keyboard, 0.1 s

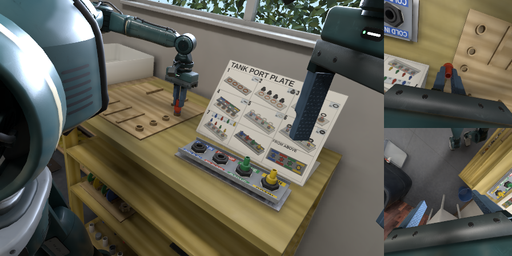R 148 117 193, 0 100 0, -21 0 98, 110. L 1 369 893, 0 100 1, -81 0 59, 15. Base. Camera 1341, 6 46 88, 99 -13 0

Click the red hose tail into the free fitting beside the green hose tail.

L> d13 s19 x7
